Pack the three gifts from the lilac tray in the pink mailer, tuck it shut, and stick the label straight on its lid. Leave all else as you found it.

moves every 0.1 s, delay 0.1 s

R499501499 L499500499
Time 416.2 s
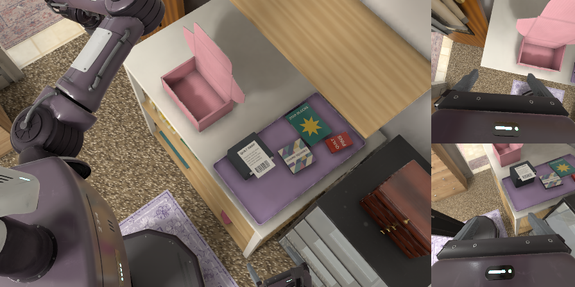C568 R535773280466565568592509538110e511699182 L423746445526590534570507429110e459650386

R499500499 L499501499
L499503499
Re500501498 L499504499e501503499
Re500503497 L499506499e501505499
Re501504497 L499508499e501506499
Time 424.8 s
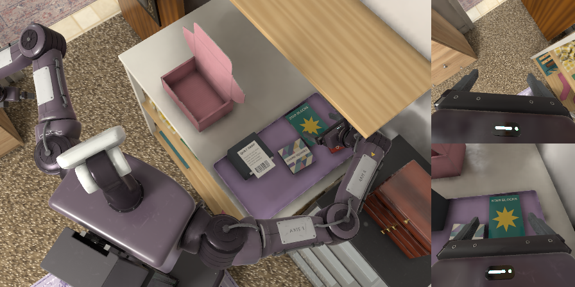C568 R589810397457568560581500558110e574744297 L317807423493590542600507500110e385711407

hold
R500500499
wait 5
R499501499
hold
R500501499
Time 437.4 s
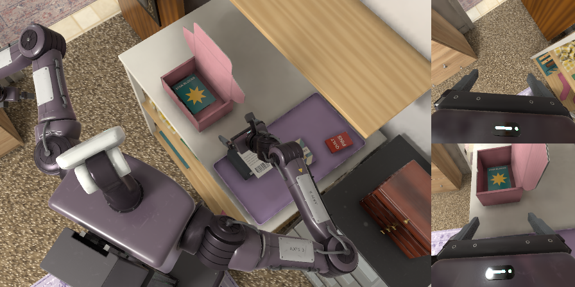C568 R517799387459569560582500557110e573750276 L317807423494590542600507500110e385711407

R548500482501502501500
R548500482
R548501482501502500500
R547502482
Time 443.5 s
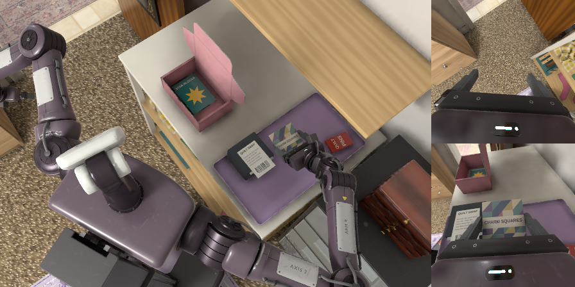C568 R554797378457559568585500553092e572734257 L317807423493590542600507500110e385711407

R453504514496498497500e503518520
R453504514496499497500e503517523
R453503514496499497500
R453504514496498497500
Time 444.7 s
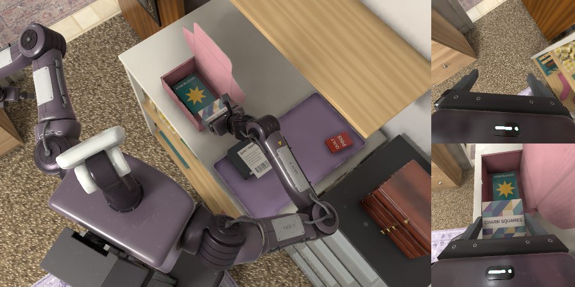C568 R496801403461574554581500559092e566760302 L317807423493590542600507500110e385711407

R477501534498499498500
R478501535498500499500
R478501535498500499500
R479500533499499499500
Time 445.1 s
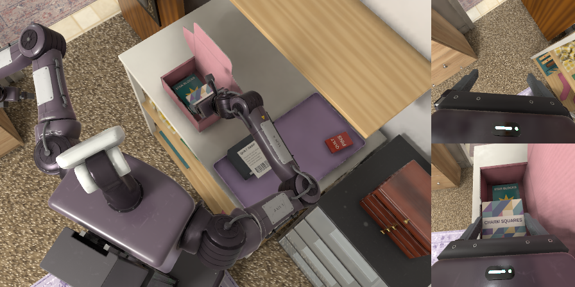C568 R486801419462577551580500560092e556761322 L317807423493590542600507500110e385711407

R484500526499499499500
R489500518
R495500509
hold
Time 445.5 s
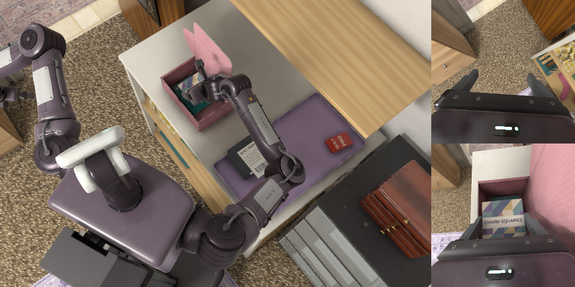C568 R479801430462579549579500561092e547758334 L317807423494590542600507500110e385711407

hold
R500501498
hold
R500501499500500499500
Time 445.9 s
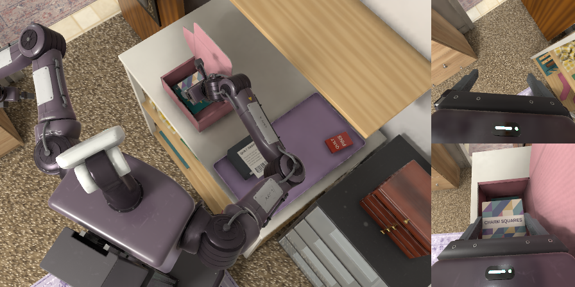C568 R479801430462578549580500561092e546758335 L317807423494590542600507500110e385711407

hold
R501500498500500500500
hold
hold
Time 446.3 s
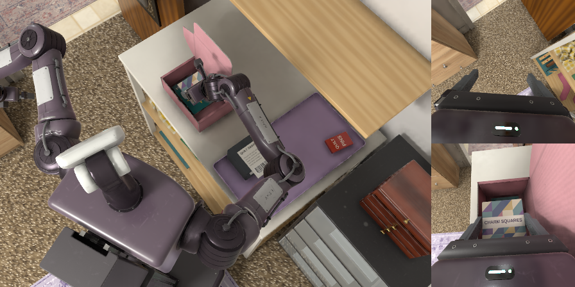C568 R479801430463579549580500561092e546758335 L317807423494590542600507500110e385711407

R500500499
hold
R499503503
R497507509
R494511513
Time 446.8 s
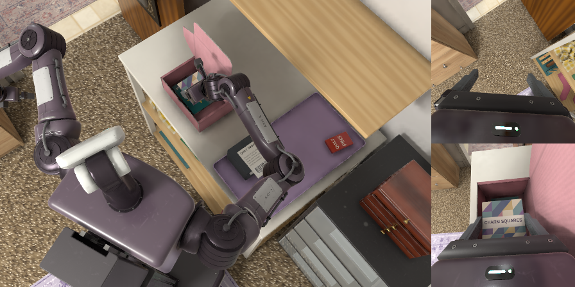C568 R479802431463579549579500561092e546758335 L317807423494590542600507500110e385711407

R492515516
R493518515
R494521511
R495523507
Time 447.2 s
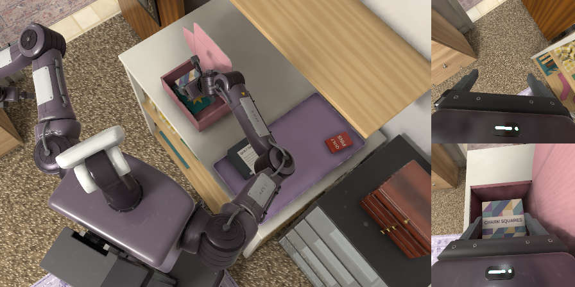C568 R475809438463579549579500561092e540758340 L317807423494590542600507500110e385711407

R495524506
R496521505
R498517502
R499513500
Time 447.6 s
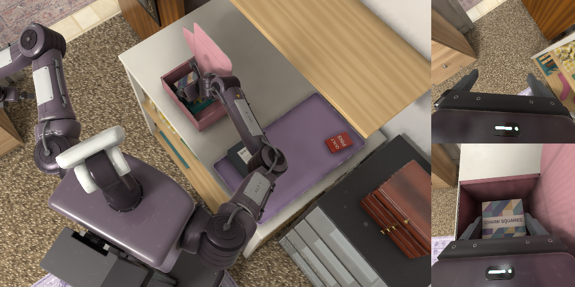C568 R473819441463579549579500561092e535760341 L317807423494590542600507500110e385711407

R500511499
R500508499500500500518
hold
hold
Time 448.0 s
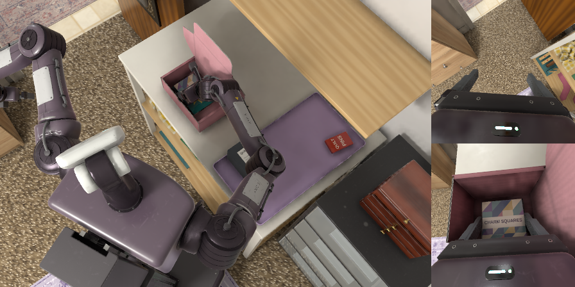C568 R473823441462579549579500561092e534762341 L317807423494590542600507500110e385711407

hold
hold
hold
hold
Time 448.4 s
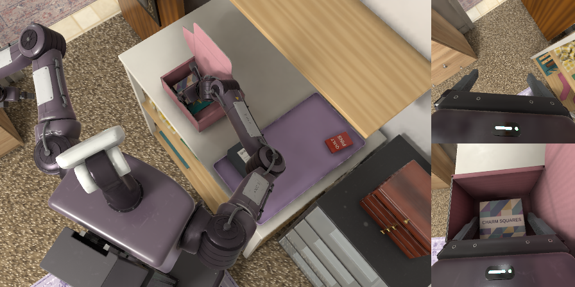C568 R473823442462579549580500561109e534762341 L317807423494590542600507500110e385711407

hold
R500493498
R501483497
R505471494
R508465488
R512464480
